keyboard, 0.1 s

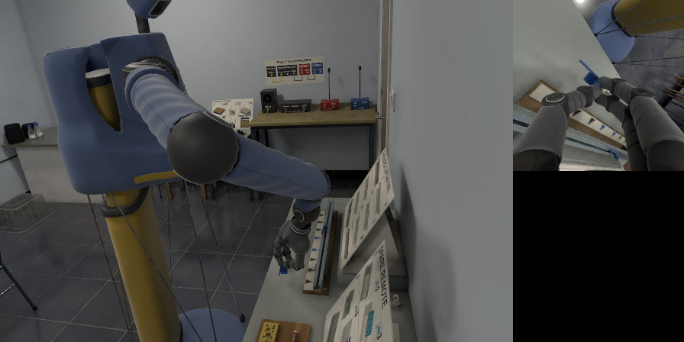R 25 727 1024, -25 89 38, -49 -45 75, 0, tips 0 -6 174, 15 8 178, -15 2 175. Base. Camera 798, -4 37 93, 99 10 0

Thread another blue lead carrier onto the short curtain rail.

> w1 B 2 5 0.0
